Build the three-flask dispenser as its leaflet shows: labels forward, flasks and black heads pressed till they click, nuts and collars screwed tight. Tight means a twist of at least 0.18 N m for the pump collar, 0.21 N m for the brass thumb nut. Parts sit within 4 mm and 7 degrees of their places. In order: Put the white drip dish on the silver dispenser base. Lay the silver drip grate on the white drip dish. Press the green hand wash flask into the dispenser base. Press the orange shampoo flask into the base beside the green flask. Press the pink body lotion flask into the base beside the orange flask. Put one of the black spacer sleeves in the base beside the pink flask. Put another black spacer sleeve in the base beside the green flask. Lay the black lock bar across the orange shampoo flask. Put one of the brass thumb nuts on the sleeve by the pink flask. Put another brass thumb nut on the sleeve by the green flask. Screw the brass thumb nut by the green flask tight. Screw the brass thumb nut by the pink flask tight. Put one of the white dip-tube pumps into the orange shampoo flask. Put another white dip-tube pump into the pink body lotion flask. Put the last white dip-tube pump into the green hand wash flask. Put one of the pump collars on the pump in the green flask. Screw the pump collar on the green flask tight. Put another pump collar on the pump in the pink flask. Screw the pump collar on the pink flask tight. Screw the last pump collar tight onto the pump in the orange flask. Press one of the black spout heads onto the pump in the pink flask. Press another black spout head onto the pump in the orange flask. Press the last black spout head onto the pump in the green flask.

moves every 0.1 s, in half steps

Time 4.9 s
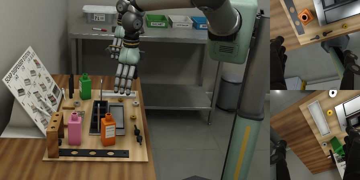C526 R489631626500600500469500405126t500425645i523574647m500574647r477574647e547536669 L501624517501600500532499595126t500576645i523426647m500426647r477426647e554531469

R504498503 L504498501
B502502505
B508509517
B516517534
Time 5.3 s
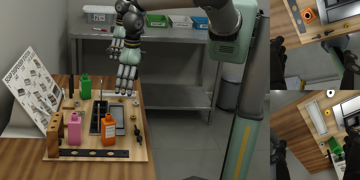C526 R486630621499600500472499404126t500425645i523574647m500574647r477574647e544536666 L502623513500600500528500596126t500576645i523426647m500426647r477426647e555531467

B523525549
B528531559
B530534565
B531535568
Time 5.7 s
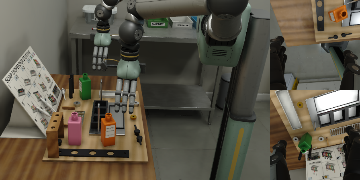C526 R465632584500600500490500400126t500425645i523574647m500574647r477574647e517536643 L500625481501600501510499599126t500576645i523426647m500426647r477426647e562531448

B528533564
B525528556
L507494507 B518520541
B512513526
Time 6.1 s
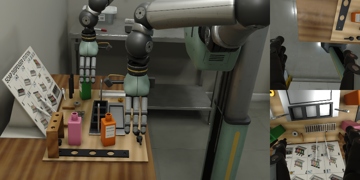C526 R456631552500600501505501400126t500425645i523574647m500574647r477574647e496536616 L507625455501600501495499600126t500576645i523426647m500426647r477426647e573531431

B504505511
hold
hold
hold
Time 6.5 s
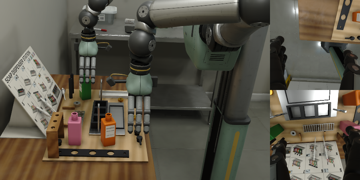C526 R457631552500600500506500400126t500425645i523574647m500574647r477574647e494536613 L508624456500600500494500600126t500576645i523426647m500426647r477426647e574531429

hold
hold
R500500498
hold
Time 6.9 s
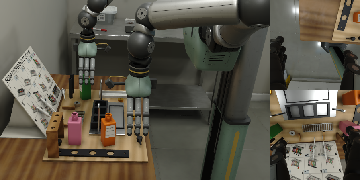C526 R456631550500600500506500400126t500425645i523574647m500574647r477574647e494536612 L507625454501600501494499600126t500576645i523426647m500426647r477426647e574531429

hold
hold
hold
L502500498502496500500
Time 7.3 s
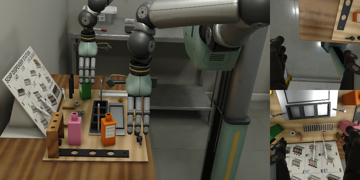C526 R456631551500600500506500400126t500425645i523574647m500574647r477574647e494536612 L507624455500600501494499600126t500576645i523426647m500426647r477426647e574531429

L505502497502494500500
L507500497502492502500
L506500499504488503500
L508502499504486501500e507506497
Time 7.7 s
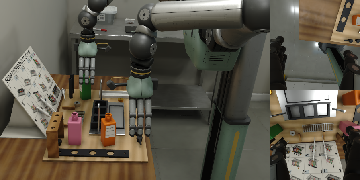C526 R456631551500600500506500400126t500425645i523574647m500574647r477574647e494536612 L508625454499600504486496599126t500576645i523426647m500426647r477426647e576534428

L508502497504484501500e511506495
L508504497506480503500e515514494
L508506499508478503500e518520490
L508508499510478501500e516524490
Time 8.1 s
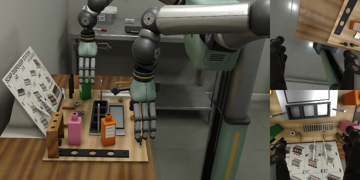C526 R456631551500600500506500400126t500425645i523574647m500574647r477574647e494536612 L509626453497600508472491596126t500576645i523426647m500426647r477426647e580537427

L508510501510476501500
L507512507512474502500
R502498502 L507512511512472500500
L506516513514472500500e514540488
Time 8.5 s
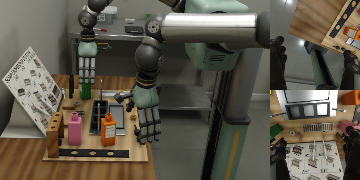C526 R456631551500600500506500400126t500425645i523574647m500574647r477574647e494536612 L510629454495598516453483587126t500576645i523426647m500426647r477426647e584543425

L504518517514472500500e510548487
L499518522516472498500e506550487
L498518526517474496500e500550488
L495518532517474496500e497550490
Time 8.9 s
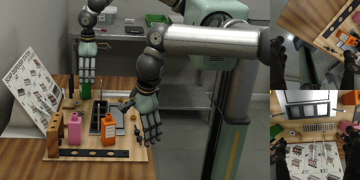C526 R456631550500600500506500400126t500425645i523574647m500574647r477574647e494536612 L509633459492596527436474572126t500576645i523426647m500426647r477426647e587552422

L491518537517476494500e487554490
L488516543517476494500e483556492
L485514546517476492500e479552493
L482512552517478492500e472546496
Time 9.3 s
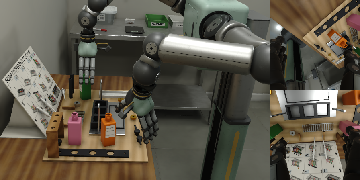C526 R456631551500600500506500400126t500425645i523574647m500574647r477574647e494536612 L506637468491592538423469556126t500576645i523426647m500426647r477426647e584563420

L482512554516482490500
L480508556514484490500
L482506558512486490500e458536500
L482504558510488489500e453532501
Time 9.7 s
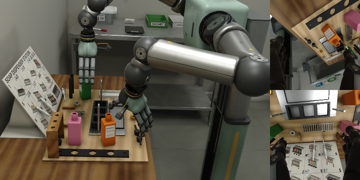C526 R456631551500600500506500400126t500425645i523574647m500574647r477574647e494536612 L501639480493589546415471543126t500576645i523426647m500426647r477426647e577571420

Re501502494 L484502558508490489500e449518505
L484498554504492488500e443510504
L484494556502492488500e440502508
L485494550498492488500e438496509
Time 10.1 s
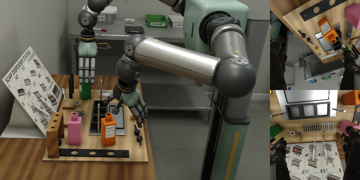C526 R456631551500600500506500400126t500425645i523574647m500574647r477574647e494536612 L498639491498588548410478537126t500576645i523426647m500426647r477426647e565574421

L488494545496492487500e443492514
L489490537493492489500e446484512
L492490531491492491500e451476515
L490490525489492490500e449470515
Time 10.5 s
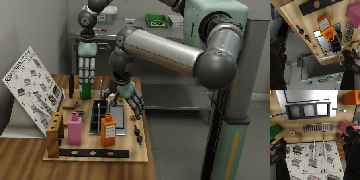C526 R456631551500600500506500400126t500425645i523574647m500574647r477574647e494536612 L495638498503590543406488532126t500576645i523426647m500426647r477426647e554570424

L491490519487490492500e455466516
L492488511485490492500e457466518
L493488505485490494500e463462519
L492488501482488495500e467452520
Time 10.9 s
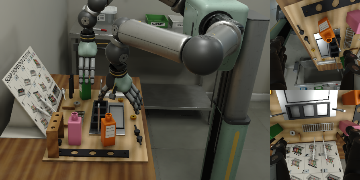C526 R456631551500600500506500400126t500425645i523574647m500574647r477574647e494535612 L493636500505594533403496525126t500576645i523426647m500426647r477426647e546562428

L493486495482486495500e471456520
L493484489482486497500e479454517
L492484487482488499500e481452520
L492484483482488499500e483454520
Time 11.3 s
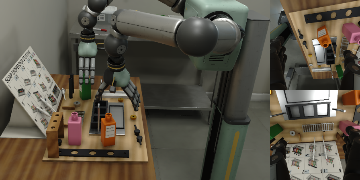C526 R456631551500600500506500400126t500425645i523574647m500574647r477574647e494536612 L491634497504598521401501516126t500576645i523426647m500426647r477426647e541552431

L495482481484486500500e487460518
L495482481484486500500e489458519
L495484479486486500500e491462519
L495482479486488502500e496464516
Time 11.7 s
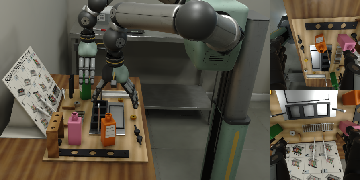C526 R456631551500600500506500400126t500425645i523574647m500574647r477574647e494536612 L489630491503599510400503505126t500576645i523426647m500426647r477426647e540543435

L497484481488490502500e496468516
L498486484490490503500e496472516
L498486486490490501500e496478512
L500488488492492501500e496482512
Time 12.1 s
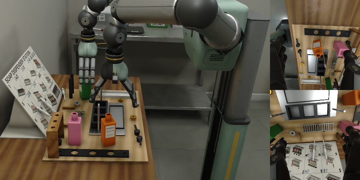C526 R456631551500600500506500400126t500425645i523574647m500574647r477574647e494536612 L488628487501600503400502498126t500576645i523426647m500426647r477426647e540537437

L499490492494494501500e497486508
L501492494496496501500e497490506
Le497494504
L502498500
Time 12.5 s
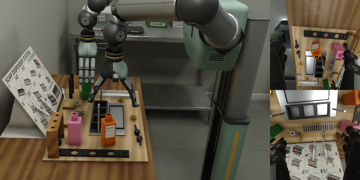C526 R456631551500600500506500400126t500425645i523574647m500574647r477574647e494536612 L488627486501600501400501495126t500576645i523426647m500426647r477426647e541535438

hold
hold
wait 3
L505496505
hold
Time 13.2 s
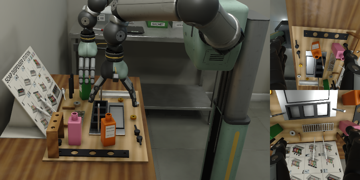C526 R456631551500600500506500400126t500425645i523574647m500574647r477574647e494536612 L488627486501600501400501495126t500576645i523426647m500426647r477426647e541535438

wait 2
Li500498499r500498499
Li500491496r500491496
Li500483491r500483491
Li500481489r500481489
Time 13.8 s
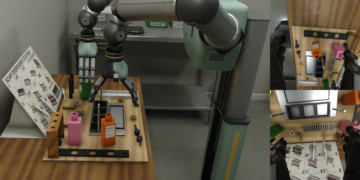C526 R456631551500600500506500400126t500425645i523574647m500574647r477574647e494536612 L488627486501600501400501495126t500576645i523417643m500426647r477417643e541535438

Li500481487r500481487
Li500486490r500486490
Li500492494r500492494
hold
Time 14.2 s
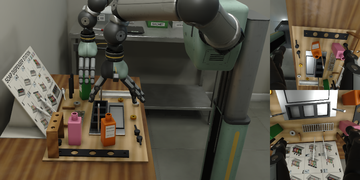C526 R456631551500600500506500400126t500425645i523574647m500574647r477574647e494536612 L488627486501600501400501495126t500576645i523397629m500426647r477397629e541535438

hold
R505492509500494500500t500503500i500497500m500497500r500497500 L496486512500494500500t500496500m500504500
R508486515500486500500t500507500i500493500m500493500r500493500 L488472525500486500500t500493500m500507500
R509484523500478500500t500509500i500491500m500491500r500491500 L476452543502472500500t500491500m500509500
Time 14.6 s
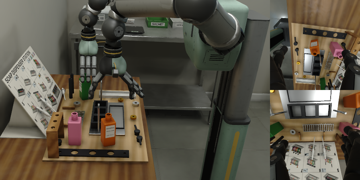C526 R457629552500600500513500401121t500430645i523568647m500568647r477568647e495534614 L486623489501600501401501488121t500570645i523397629m500432647r477397629e539533440

R512486530500470500500t500510500i500490500m500490500r500490500 L465444560502460500500t500490500m500510500
R515488536500462500500t500509500i500490500m500490500r500490500 L453462572502450500500t500491500m500510500
R516492541500454500500t500508499i500490499m500490499r500490499 L448494581502444500500t500492500m500510500e437488562
R518496547500446500500t500506499i500489499m500489499r500489499 L446534581504442501500t500494500m500511500e428508563
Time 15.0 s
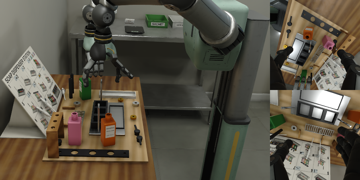C526 R459628560499600500543500410097t500440645i523555647m500555647r477555647e496530620 L476618505501600503413502452098t500560646i523397629m500444647r477397629e529528451

R521496553500440500500t500506500i500489500m500489500r500489500 L444566583504440501500t500494499m500511500
R524498556498436500500t500507500i500489500m500489500r500489500 L444590581504440501500t500493499m500511500
R522500556500436500500t500508499i500489500m500489500r500489500 L446600581504440501500t500493500m500511500
R524498556500436500500t500509499i500489500m500489500r500489500e519476539 L446608583504440499500t500492500m500511500
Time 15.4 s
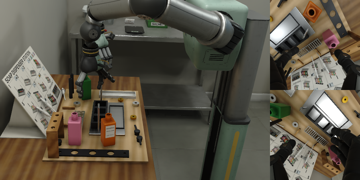C526 R464628571499600500580501440077t500448645i523542646m500542646r477542646e499525631 L463638523501600505443505418078t500553645i523397629m500458647r477397629e511538465

R523498554500438498500t500510500i500489500m500489500r500489500e519476535 L446606579504442499500t500491500m500512500
R524498556500436498500t500510500i500488500m500488500r500488500e519480537 L446608579504442501500t500491500m500512500
R523500554500436500500t500510500i500488500m500488500r500488500e512494546 L447604577502442500500t500491500m500511500
R525508554500436500500t500510500i500488500m500488500r500488500e505512553 L451596572502446498500t500491500m500505500
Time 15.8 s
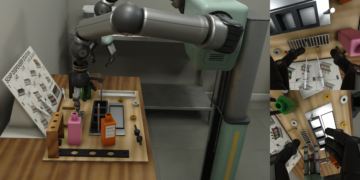C526 R468628583499600500599501484052t500458645i523528647m500528647r477528647e503521641 L452661540502600507483507402055t500543645i523397629m500471647r477397629e498556483

R522516556500438500500t500510500i500488500m500488500r500488500e498526556 L459580561504456501500t500491500m500504500
R523526554500436500500t500511500i500494500m500494500r500494500e498528554 L472560542502468500500t500490500
R523532552500436500500t500512500i500495500m500495500r500495500e497534552 L482534524502480500500t500489500
R525544552500436500500t500512500i500496500m500496500r500496500e494548554 L493514509502490502500t500495499m500509498
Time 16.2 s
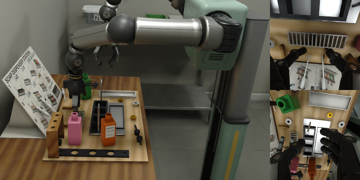C526 R472634595500600499595501531031t500470645i523519647m500519647r477519647e504526653 L445672549501600509505509401041t500533645i523397629m500474647r477397629e494567495

R525554550500434500500t500512500e492556553 Lt500481494i500503502m500529488r500503502
R523560552500436502500t500505499i500497499m500497499r500497499e495560552 Lt500497500i500500499m500498500r500500499
R523562552500436502500t500518493i500489497m500489497r500489497e497558546 L502498498t500500501i500499499r500499499
R525568554502436500500t500502500i500500501m500500501r500500501e499564548
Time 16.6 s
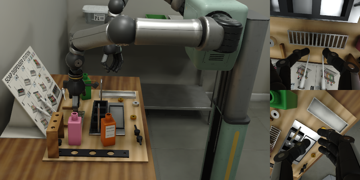C526 R477648607499600499569501572010t500484642i523512645m500512645r477512645e503538666 L445673549500600509505509401032t500527645i523398629m500478646r477398629e494568495

R523568554502436500500t500502500i500500501m500500501r500500501e503572551
R523566552500436500500t500497503i500505501m500505501r500505501e509566548 Lt500501500
R523566550500438502500e516560547
R522560546500442502500e516564541
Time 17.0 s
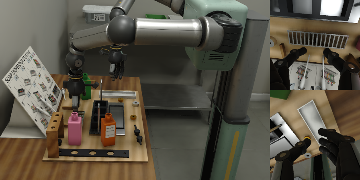C526 R482663619499600499529501596017t500482645i523516646m500516646r477516646e506553677 L445673549500600509505509401037t500528645i523397629m500474646r477397629e494568495

R519550539500450502500e519562537
R516542533500458500500e518546531
R512536526500466500500e513534520
R510524518500476502500e512528516
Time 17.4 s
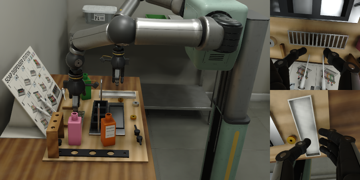C526 R484672626499600499500501600017t500482645i523517646m500517646r477517646e510563684 L445672549500600509505509401037t500528645i523397629m500474646r477397629e494568495

R508516511502482502500e507524509
R505508505502490500500
R502502500
hold
